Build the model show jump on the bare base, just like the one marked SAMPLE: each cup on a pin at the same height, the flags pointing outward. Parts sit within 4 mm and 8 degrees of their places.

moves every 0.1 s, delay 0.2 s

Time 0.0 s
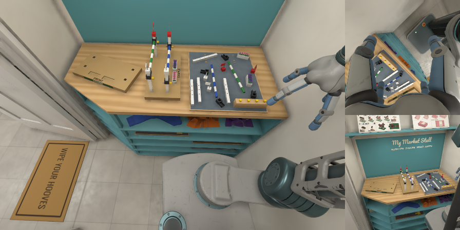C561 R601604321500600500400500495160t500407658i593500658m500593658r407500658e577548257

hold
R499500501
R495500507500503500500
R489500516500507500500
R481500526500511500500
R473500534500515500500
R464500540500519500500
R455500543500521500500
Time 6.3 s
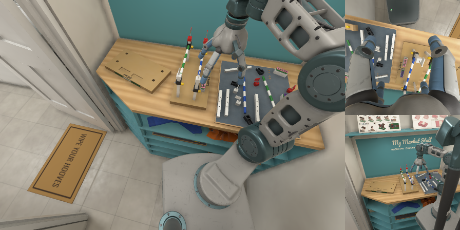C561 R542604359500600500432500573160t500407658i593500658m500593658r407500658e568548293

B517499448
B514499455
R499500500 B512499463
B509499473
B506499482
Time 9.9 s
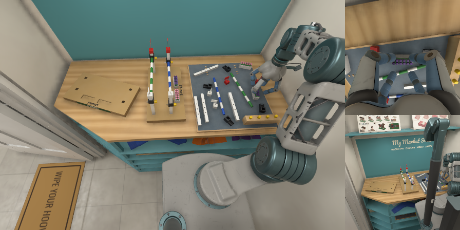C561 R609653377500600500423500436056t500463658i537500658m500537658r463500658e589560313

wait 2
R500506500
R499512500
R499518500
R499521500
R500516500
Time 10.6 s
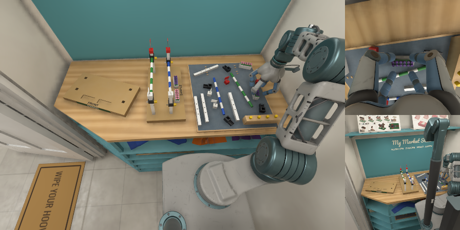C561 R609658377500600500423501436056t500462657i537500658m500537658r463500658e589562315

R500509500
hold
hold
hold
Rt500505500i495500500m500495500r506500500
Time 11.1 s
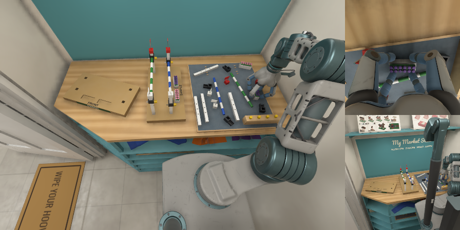C561 R609663377500600500423501436056t500462657i537500658m500537658r463500658e589563317

hold
Rt500505500i494500500m500494500r506500500
Rt500505500i494500500m500494500r506500500
Rt500505500i495500500m500495500r506500500
Rt500505500i494500500m500494500r506500500
Rt500502500i494500500m500494500r503500500
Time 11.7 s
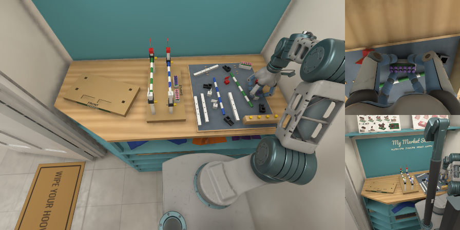C561 R609663377500600500423501436041t500470658i530500658m500530658r471500658e589563316

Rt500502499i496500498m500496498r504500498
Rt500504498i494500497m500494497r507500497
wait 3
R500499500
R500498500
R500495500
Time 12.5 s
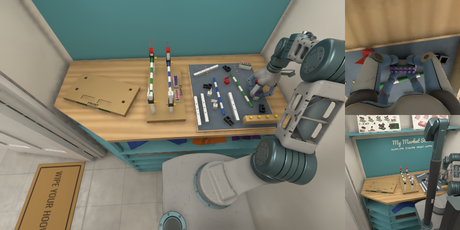C561 R609662377500600500423500436037t500472657i528500657m500528657r473500658e589563316

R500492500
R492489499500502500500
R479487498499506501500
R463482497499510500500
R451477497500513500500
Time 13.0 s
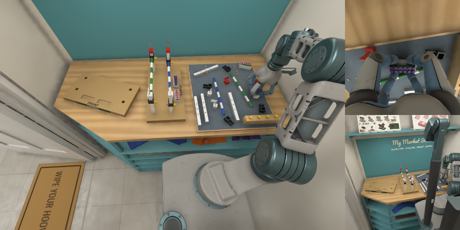C561 R605658377500600500421500439037t500472657i528500657m500528657r473500658e587561315

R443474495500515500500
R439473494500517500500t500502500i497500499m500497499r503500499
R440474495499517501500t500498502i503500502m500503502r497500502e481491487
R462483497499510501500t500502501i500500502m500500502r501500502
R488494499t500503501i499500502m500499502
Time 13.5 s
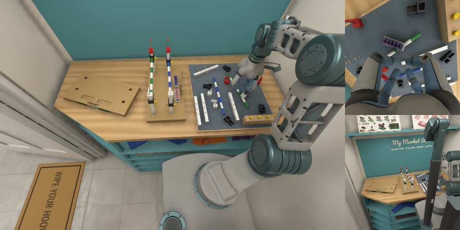C561 R575644374500600500407501463028t500475657i523500656m500523656r479500656e575553307

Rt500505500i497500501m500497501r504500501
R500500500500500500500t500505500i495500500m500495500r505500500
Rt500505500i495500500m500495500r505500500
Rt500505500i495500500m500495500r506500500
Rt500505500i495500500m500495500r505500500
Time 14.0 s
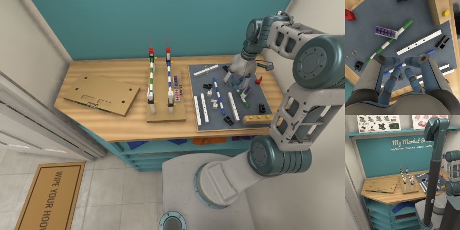C561 R572643374501600500406501466020t500481657i520500658m500520657r482500658e574553306

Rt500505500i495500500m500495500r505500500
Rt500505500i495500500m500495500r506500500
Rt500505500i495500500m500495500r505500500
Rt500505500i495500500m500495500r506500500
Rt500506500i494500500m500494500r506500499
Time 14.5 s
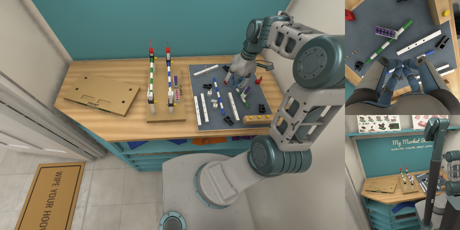C561 R572643374500600500406501466007t500487658i513500658m500513658r489500658e574553306

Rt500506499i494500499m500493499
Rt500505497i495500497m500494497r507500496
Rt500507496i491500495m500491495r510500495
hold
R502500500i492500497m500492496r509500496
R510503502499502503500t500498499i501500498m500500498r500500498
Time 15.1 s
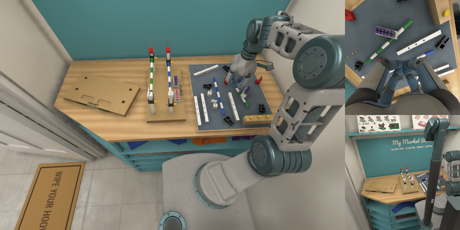C561 R572643374500600500406501466003t500489659i511500658m500511659r490500659e574553306

R520506504498505506500t500482501i516500500m500516500r484500500
R535511506497508510500t500472501i526500499m500522499r475500499
R546514508497511512500t500482499i524500500m500524500r475500499
R549514508496512513500t500487498m500516499
R544513507496511512500t500496498m500508499
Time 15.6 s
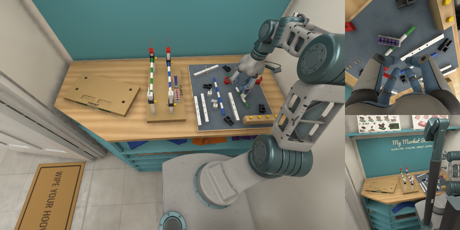C561 R585647376488599497404487477044t500467659i531500658m500530658r470500659e583557312

R530509505497507508500
R516505502498503504500
R506502500499501502500
hold
hold
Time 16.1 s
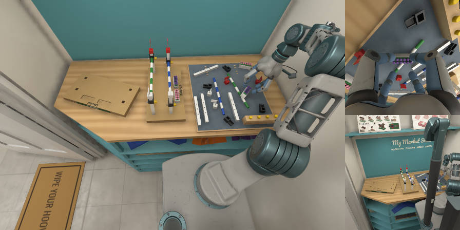C561 R599651378474596494404473489056t500463657i538500658m500537657r462500658e595564320

hold
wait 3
R497502500501500496500
R495505499503500491500
R491509498504499486500
R491512497504498482500
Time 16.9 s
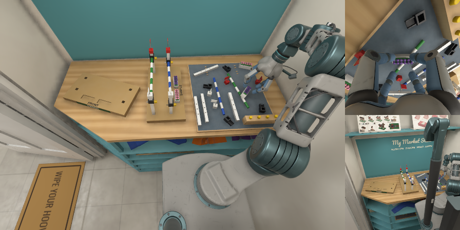C561 R598652378478597495403477489056t500463657i538500658m500537657r462500658e592563318

R493518498503498485500
R496522498502499491500
R499519499501500496500
R499511500
R499504500
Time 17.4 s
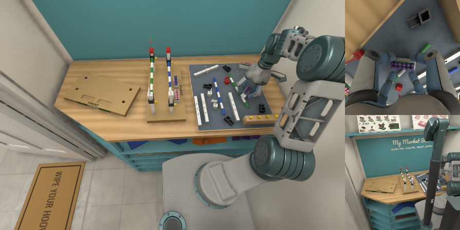C561 R596661377499600500401499486056t500463657i538500658m500537657r462500658e584560316

hold
hold
hold
Rt500504500i494500500m500496500r506500500
hold
Rt500504500i494500499m500496500
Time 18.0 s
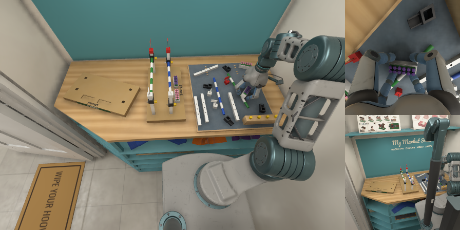C561 R596663377500600500401500486055t500463657i537500658m500537657r463500658e584561316

Rt500504500i494500499m500496500r506500499
Rt500504500i494500500m500496500r505500500
Rt500504500m500496500r505500500
Rt500504500i496500500m500496500r504500500
Rt500499500i500500499m500495500r501500500
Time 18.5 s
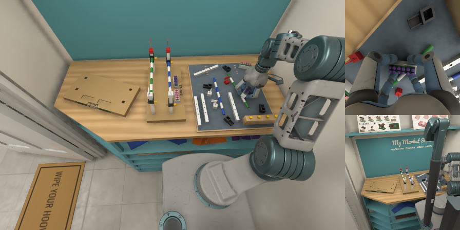C561 R596663377500600500401500486043t500470657i528500658m500531657r471500658e584561316

Rt500502499i496500498m500497499r504500498
Rt500504498i493500497m500494497r507500497
Rm500495498
Rm500495498
hold
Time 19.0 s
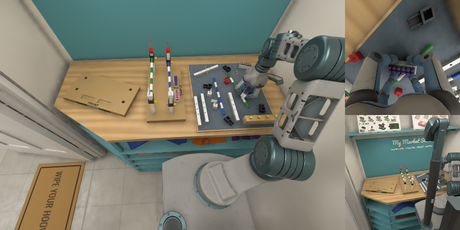C561 R596663377500600500401500486039t500471657i527500657m500529657r473500657e584561316

R500499500
R500497500
R500494500
R499489500
R495482500
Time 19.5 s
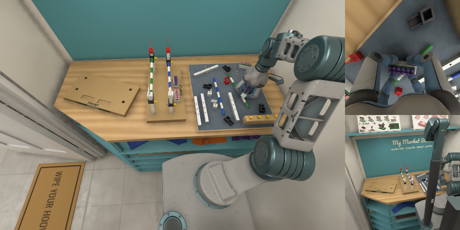C561 R596661377500600500401500486039t500471657i527500657m500529657r473500657e584560316

R488476499
R473471498500504500500
R457469496500508500500
R446471495499510500500
R442474495499511500500
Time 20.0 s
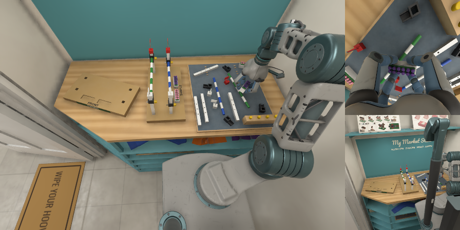C561 R585648377500600501400500492039t500471657i527500657m500529657r473500657e578555310

R441476495499512500500e483495491
R440476495500512501500
R440476494500512501500
R440476495499512501500
R440477495499512500500
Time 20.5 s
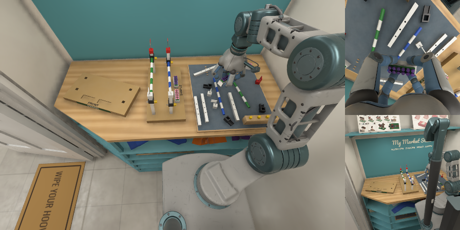C561 R553635374500600501401500514039t500471657i527500657m500529657r473500657e568551305

R440477495500512500500
R439479495500512501500
R439482495500512501500
R439487495499512500500
R437490495499512500500
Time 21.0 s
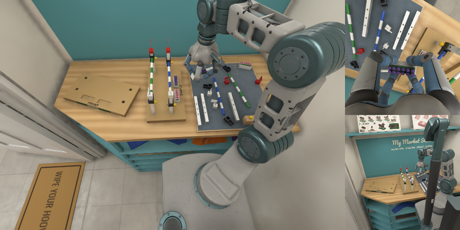C561 R521623371500600501407500536039t500471657i527500657m500529657r473500657e557550309

R436494495500512501500
R437499494500512501500
R437503494500512501500
R436507495500512500500e460513517
R437511495500512500500e457513516
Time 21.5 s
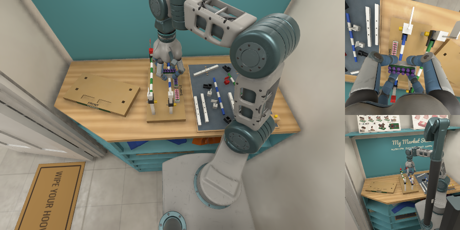C561 R490620368501600500416500554039t500471657i527500657m500529657r473500657e543552316

R438514494500512501500e457513514
R438516495501512501500e455516512
R439518495501512501500e451518512
R439518494500512501500
R438518495500512501500
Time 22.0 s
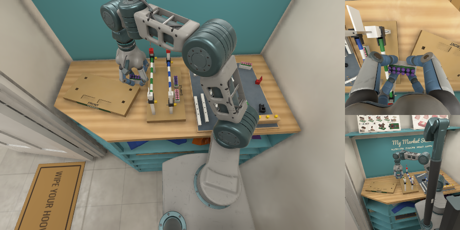C561 R456627365501600500430501571039t500471657i527500657m500529657r473500657e519559324

R439518495501512501500
R440519495501512501500
R442524495501511501500i495499498r505499498
R447530496500510500500
R462534497500507501500
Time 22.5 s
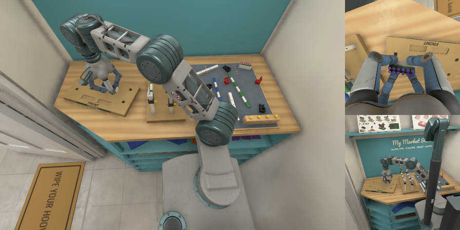C561 R423637362501600500447501585039t500471657i527500657m500529657r473500657e490570329

R479534499
R493524501501500501500e494514501
R499513502
R500506501
hold
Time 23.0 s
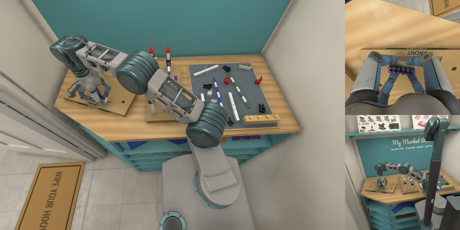C561 R409653360501600500454500589039t500471657i527500657m500529657r473500657e474583329

Ri495499499r505499498
hold
hold
hold
Ri494499498r505499498
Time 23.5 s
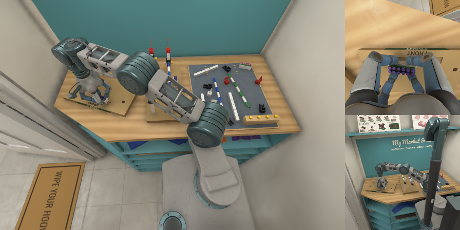C561 R409654361500600500454500589039t500471657i527500657m500529657r473500657e474583329

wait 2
R500500500499500498500
R500501500497499495500
R499503500495499492500
R499503500495498490500i494499498r505499498
R500502499496499492500i494499498r505499498
R500501498498499496500i494499498r505499498
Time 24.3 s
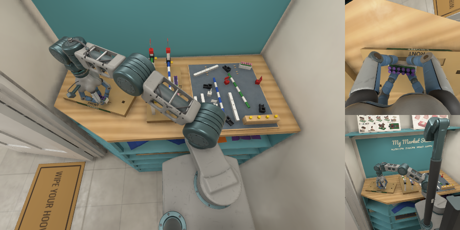C561 R409654361509599495453509588039t500471657i527500657m500529657r473500657e466589331

Ri494499498r505499498
R501500500i494499498r505499498
Ri494499498r505499498
Ri494499498r505499498
Ri494499498r505499498
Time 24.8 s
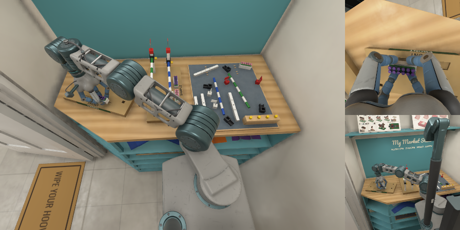C561 R409655360514599492453514587039t500471657i527500657m500529657r473500657e464592331

Ri494499498r505499498
Ri494499498r505499498
Ri494499498r505499499
Ri494499498r505499499
Ri494499498r505499498
Ri494499498r505499498
R501502501502500503500i494499498r505499498e511504504
R502504501504500507500i494499498r505499498e524512508
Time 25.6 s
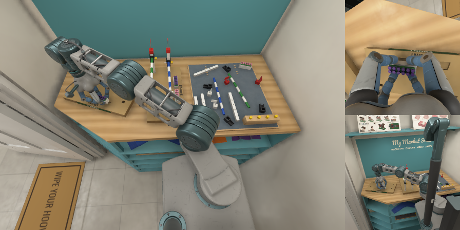C561 R409655360514599492453514587039t500471657i526500657m500529657r473500657e464592331

R503506502505500508500i494499498r505499498
R502508500503500506500i494499498r505499498
R500509498i494499498r505499498
R501507499i494499498r505499498
R502504499i494498498r505498498
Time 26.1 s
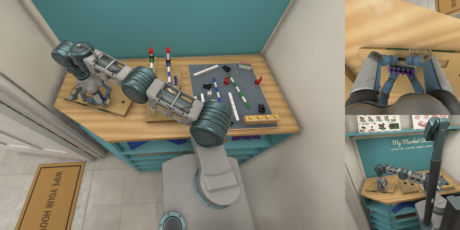C561 R410658360505600499452504587039t500471657i526500657m500529657r473500657e472601333

R501501497i494498498r505498498
R500501498498500497500i494498498r505498498
R499503501495500493500i494498498r505498498
R497503502495500493500i494498498r505498499
R498501501496500494500i495498498r505498498
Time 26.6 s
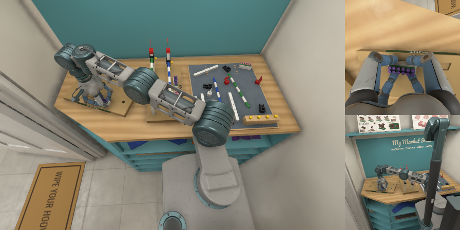C561 R410660360508600496452507587039t500471657i526500657m500529657r473500657e469596333

R499502501i495498498r505498499
Ri494498498r505498498
R500503500i494498498r505498498
Ri494498498r505498498
R500503500499500499500i494498498r505498498
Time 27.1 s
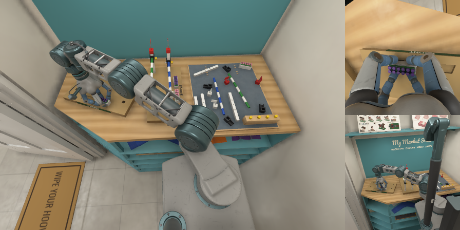C561 R409660360514599492453514587038t500471657i526500657m500528656r473500657e464592333

Ri494498498r505498498
Ri494498497r505498498
R500502500i494498498r505498499
R500496500i494498498m500497500r505498499
R500490500i494498498r505498498
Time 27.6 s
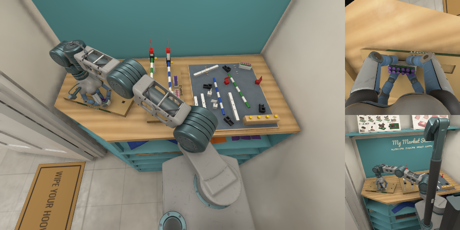C561 R409660361515599491453515587038t500471657i526500657m500528656r473500657e463592333

R501488500i494498498m500496499r505498498
R501490500i494498498r505498498
R500495500i494498498r505498498
Ri494498498r505498498
R500499500i494498498r505498498
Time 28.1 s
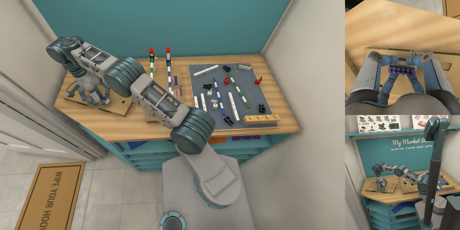C561 R410655361515598491453515587039t500471657i527500657m500529657r473500657e462588331

Ri494498498r505498498
Ri494498498r505498498
Ri494498498r505498498
Ri494498498r505498498
Ri494498498r505498498
Ri494498498r505498498
Ri494498498r505498498
Ri494498498r505498498
R499503501498500496500i494498498r505498498
R499505501496500492500i494498498r505498498
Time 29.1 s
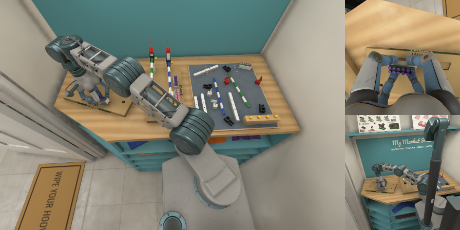C561 R409655360515598491453515587039t500471657i527500657m500529657r473500657e462588331

R497507499496500492500i494498498r505498498
R499506498497500495500i494498498r505498498e481552496
R503504499i494498498r505498498e492532501
Ri494498498r505498498e499503500
Ri494498498r505498498
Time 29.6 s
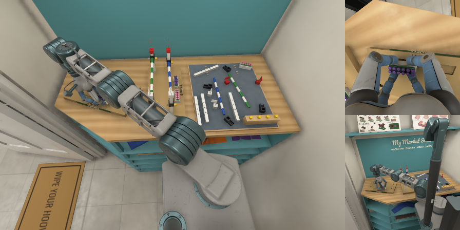C561 R409657360524596485455525586039t500471657i527500657m500529657r473500657e452605329

Ri494498498r505498498e495508497
Ri494498498r505498498
Ri494498498r505498498e502499504
Ri494498498r505498498e503490504
Ri494498498r505498498
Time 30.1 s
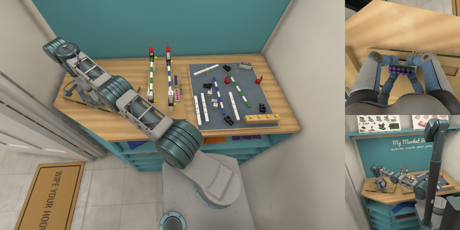C561 R410657360525596485455525586039t500471657i527500657m500529657r473500657e452604329

Ri494498498r505498498e495508497
Ri494498498r505498498
Ri494498498r505498498e502498504
Ri494498498r505498498e503488503
R501501501i494498498r505498498
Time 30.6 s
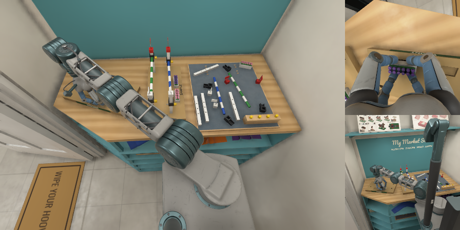C561 R410657360525596485455525586039t500471657i527500657m500529657r473500657e452604329

R499502499i494498498r505498498e498496499
R500502500i494498498r505498498e498499500
R501501503i494498497r505498498e500501499
R500501504503500503500i494498497r505498498e501483495
R500502501505500506500i494498498r505498498e506474492
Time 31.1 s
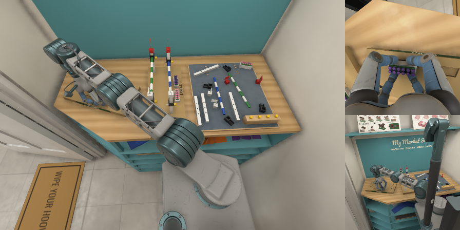C561 R410658360524596485455525586039t500471657i527500657m500529657r473500657e452603328

R501502497505500507500t500502500i494498498r505498498
R502503496504500506500i494498498r505498498e506500494
R502503498502500504500i494498498r505498498e505502499
R502503498t500503499i494498498r505498498
Ri494498498r505498498
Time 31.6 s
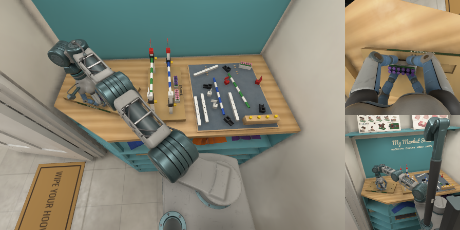C561 R410659361515599493453513587039t500471657i527500657m500529657r473500657e455598325

Ri494498498r505498498
Ri494498497r505498498
Ri494498497r505498498
R501502499i494498497r505498498
R501497499i494498498r505498498
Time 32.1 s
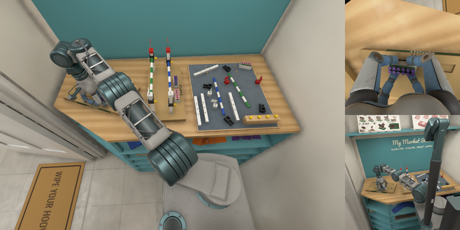C561 R410659360514599493453513588039t500472657i526500657m500529657r473500657e455598325

R501490499i494498498r505498498
R501487500i494498498r506498498
R501489500i494498498r506498498
R501494501t500502499i494498498r505498498
Ri494498498r505498498
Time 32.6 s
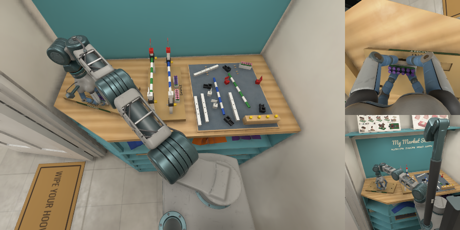C561 R410655360515599492453514587038t500472657i527500657m500529657r473500657e455593325

Ri494498498r505498498
Ri494498498r505498498
Ri494498498r505498498
Ri494498498r505498498
Ri494498498r505498498
Ri494498498r505498498
Ri494498498r505498498
Ri494498498r505498498
Ri494498498r505498498
R499501500503500503500i494498498r506498498
R499504500506500506500i494498498r506498498
R500506499506499507500i494498498r505498498
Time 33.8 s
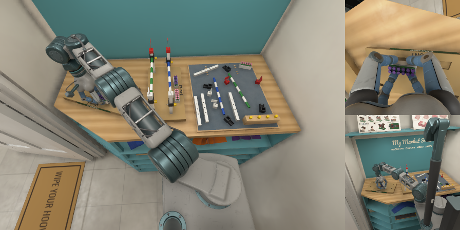C561 R410655360515599492453514587038t500471657i527500657m500529657r473500657e456593325

R502508499504500505500i494498498r505498498
R502508500i494498498r505498498
R501506500500500501500i494498498r505498498
R501503499i494498498r505498498
R502501497i494498498r505498498
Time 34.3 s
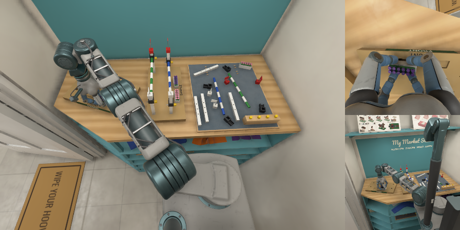C561 R410658360506600500452502588038t500471657i527500657m500529657r473500657e456601321

R500501497498500497500i494498498r506498498
R498501500495500494500i494498498r506498498
R497503502494500493500i494498498r506498498
R498503501495500494500i494498498r506498498
R499502500497500496500i494498498r506498498
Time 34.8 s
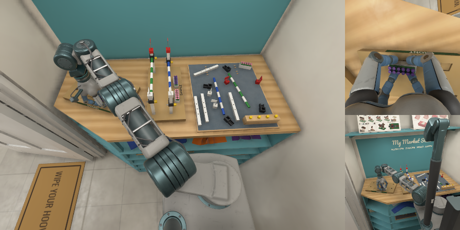C561 R410659360511599496452509587038t500471657i527500657m500529657r473500657e455599324

R500503501i494498498r506498498
Ri494498498r505498498
Ri494498498r505498498
Ri494498498r505498498
Ri494498498r506498498
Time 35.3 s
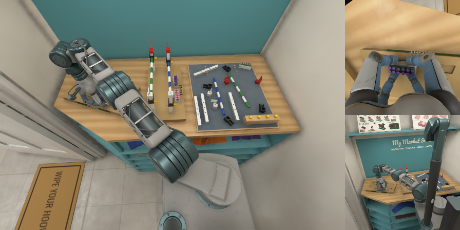C561 R409659361515599493453514587038t500471657i527500657m500528656r473500657e454598326

Ri494498498r506498498
R500498499i494498498m500497499r505498498
R500491499i494498498r505498498
R500488500i494498498r505498498
R501489500i494498498r505498498
R501494500i494498498r506498498
Ri494498498r506498498
